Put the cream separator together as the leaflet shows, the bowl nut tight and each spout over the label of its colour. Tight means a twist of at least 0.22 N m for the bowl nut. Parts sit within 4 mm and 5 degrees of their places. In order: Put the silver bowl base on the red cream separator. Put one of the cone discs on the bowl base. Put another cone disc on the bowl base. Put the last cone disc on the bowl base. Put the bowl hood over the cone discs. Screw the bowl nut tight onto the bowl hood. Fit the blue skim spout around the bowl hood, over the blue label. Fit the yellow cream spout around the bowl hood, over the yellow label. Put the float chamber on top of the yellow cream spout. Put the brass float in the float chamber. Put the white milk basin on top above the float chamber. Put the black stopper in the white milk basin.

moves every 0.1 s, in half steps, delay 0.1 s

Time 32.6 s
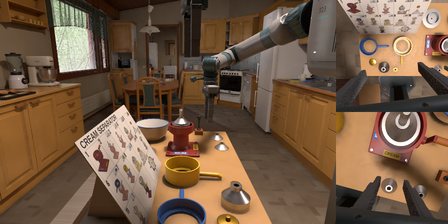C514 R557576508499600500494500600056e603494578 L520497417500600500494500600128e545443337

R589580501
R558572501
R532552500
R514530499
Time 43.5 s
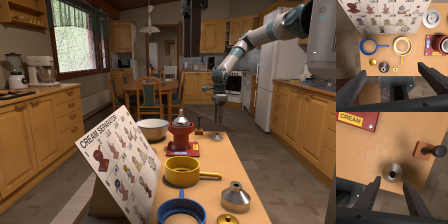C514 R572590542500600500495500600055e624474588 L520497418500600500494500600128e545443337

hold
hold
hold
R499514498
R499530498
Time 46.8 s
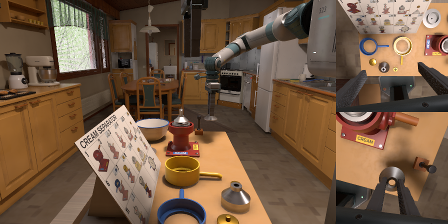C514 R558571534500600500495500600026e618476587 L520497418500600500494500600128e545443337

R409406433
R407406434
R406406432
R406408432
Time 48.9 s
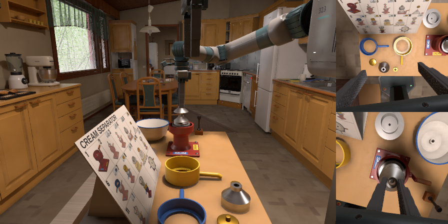C514 R518556506500600500495500600026e579493565 L520497418500600500494500600128e545443337

R502512499
R501512497
R501512497
R503512497
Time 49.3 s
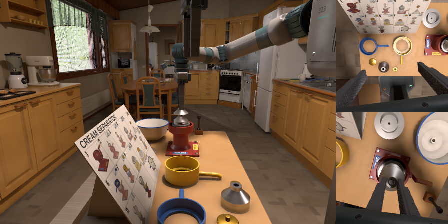C514 R518558506500600500495500600026e579495565 L520497418500600500494500600128e545443337

R504514499
R502514499
R502514499
R501512497
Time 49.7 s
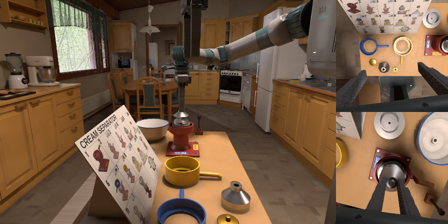C514 R518561506500600500495500600026e579496565 L520497418500600500494500600128e545443337

R503512497
R504512499
R502512499
R502512499
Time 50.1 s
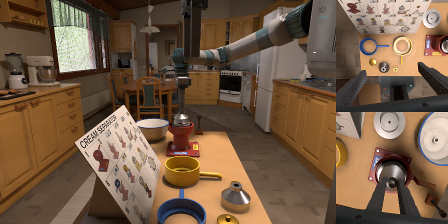C514 R518563506500600500495500600026e580497565 L520497418500600500494500600128e545443337

R501512497
hold
hold
hold
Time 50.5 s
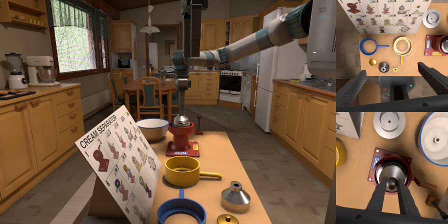C514 R518565506500600500495500600026e580497564 L520497418500600500494500600128e545443337

R502500499500500500517 L504496477
R502498499 L507494452
R504480499 L509490415
R503456497 L514488383
R502422495 L516486360
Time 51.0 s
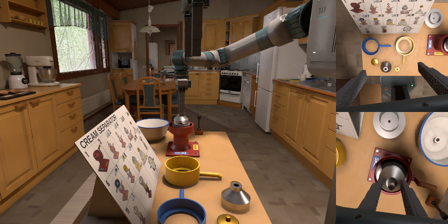C514 R518565506500600500495500600043e580497564 L520497412500600500494500600128e546443332

R506402487 L518484351
R517410457 L517484349e565490377
R529436422 L517486347e577476379
R541476391 L515484348e580480387
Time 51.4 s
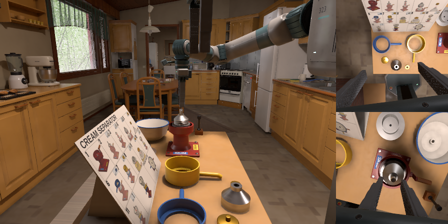C514 R519552504500600500495500600043e578492565 L523494389500600500494500600128e555444312

R545508375 L515484348e580498393
R548528365 L515484348e579508402
R549538362500500500518 L517486349e582512407
R549540362e439536417 L517486349e584514413
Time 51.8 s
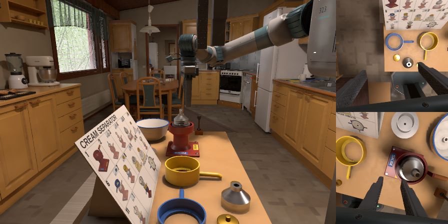C514 R525551486500600500495500600043e570497556 L524492365500600500494500600128e568442294

R549540364e437524413 L517486358e581514423
R549538364e439526406 L515488380
R549540364 L511490409
R547540365e446532392 L506492446
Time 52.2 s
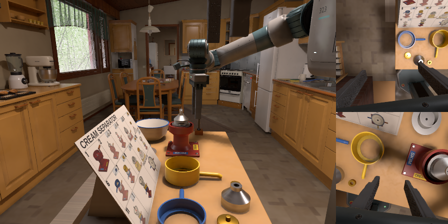C514 R533558461500600501495499600061e558504538 L527490340500600501494499600128e584444278

R548542367e448522390
R546540368 L503496492
R548540367
R550540366
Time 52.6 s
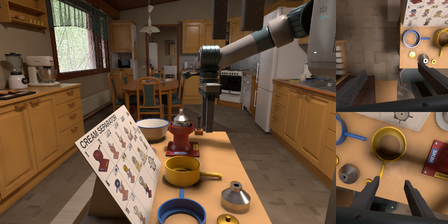C514 R540564442500600501495499600061e552507525 L527490335500600500494500600128e585445277

R552540365
R550542366
R548542367
R546546372
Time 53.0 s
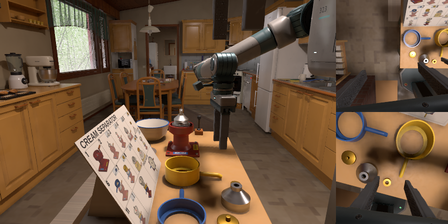C514 R547571420500600501495499600061e548513504 L527490335500600500494500600128e585444277

R542552384e514542385
R533554416e519540417
R521552449e519534451
R511538478
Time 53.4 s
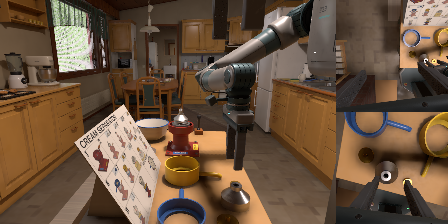C514 R554580400500600501495499600061e550521483 L527490335500600500494500600128e585444277

hold
hold
hold
hold
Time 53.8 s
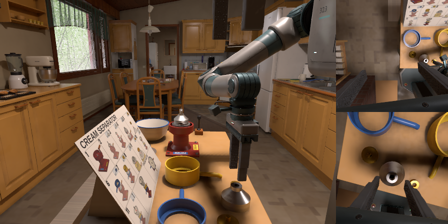C514 R555584398500600500495500600061e551522482 L527490335500600500494500600128e585444277

hold
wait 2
R501498504
R500498506 L504496505
hold
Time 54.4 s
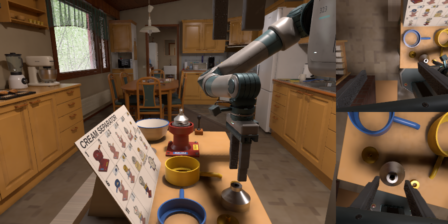C514 R555584398500600500495500600061e551522483 L527490335500600500494500600128e585444277

L504496505
hold
hold
R503514501
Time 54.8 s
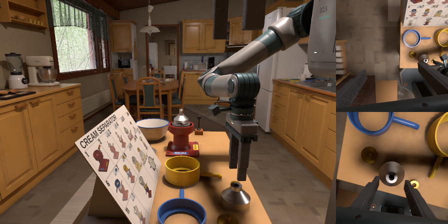C514 R555584399500600500495500600061e551522483 L528489335500600500494500600128e585444277

R503530501
R504548500
R503556501
R502554499
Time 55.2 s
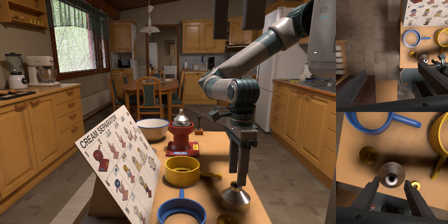C514 R555591398500600500495500600061e552525483 L528489335500600500494500600128e585444277

R501544502
R503528501
hold
hold
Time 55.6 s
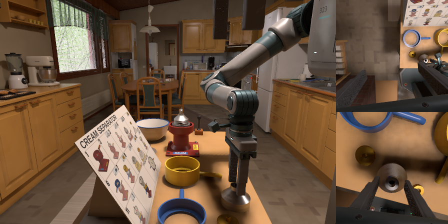C514 R555596398500600500495500600061e554527483 L528489335500600500494500600128e585444277

hold
R501498502500500500460
R501498502500500500460
R501498502500500500460
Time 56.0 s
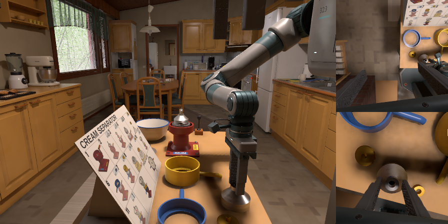C514 R555597398500600500495500600033e554527483 L528489335500600500494500600128e585444277

R503498501500500500490
R503498501500500500490
R503498501500500500490
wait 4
R501478502
R501456504
R496422517e480472514
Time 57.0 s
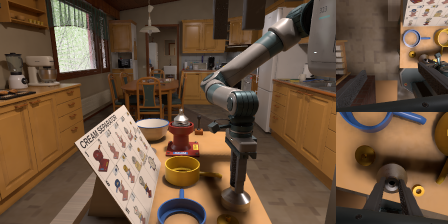C514 R555596398500600500495500600033e554527483 L528489335500600500494500600128e585444277

R491398536e475460529
R481396566
R470406594
R465422613
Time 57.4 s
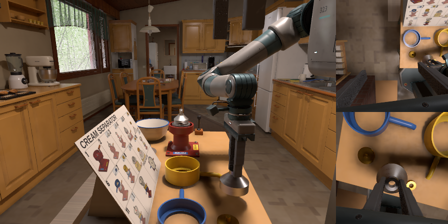C514 R553581404500600500495500600033e549519491 L528489335500600500494500600128e585444277

R461430623
R460434628
R458436628e506450623
R460438628
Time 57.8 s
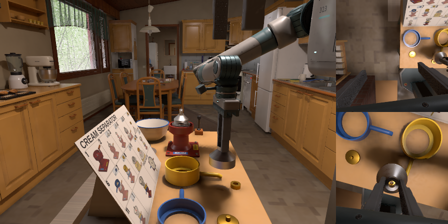C514 R547571421500600500495500600033e548513505 L528489335500600500494500600128e585444277

R458438628
R458438628
R458436628
R460438628
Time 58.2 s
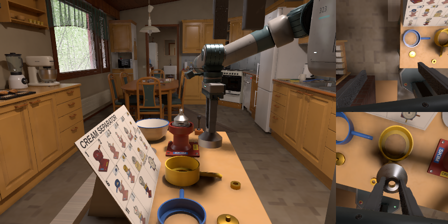C514 R540561441500600500495500600033e550504525 L528489335500600500494500600128e585444277

R460436628
R460438628
R458438628
R458438628
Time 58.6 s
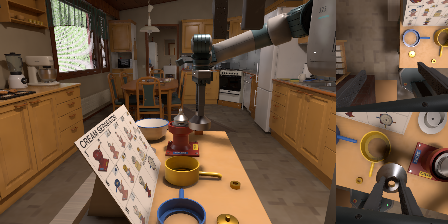C514 R532550464500600500495500600033e559492546 L528489336500600500494500600128e585444277

R458436628
R460436628
R460438628
R458446628
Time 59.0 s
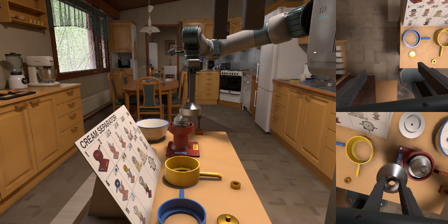C514 R526542482500600500495500600033e565486556 L528489336500600500494500600128e585444277

R459460624
R469506601
R480550568
R491576536
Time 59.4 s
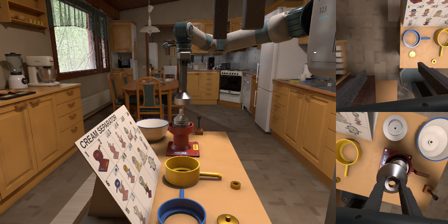C514 R519537503500600500495500600033e575481566 L528489336500600500494500600128e585444277

R496580517
R500570506
R503558501
R504538499
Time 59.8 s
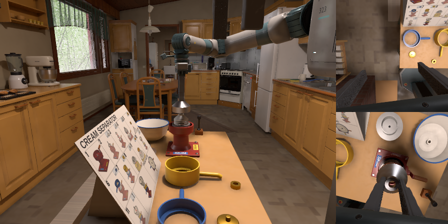C514 R518548506500600500495500600033e577485567 L527489336500600500494500600128e585444277

hold
hold
hold
hold
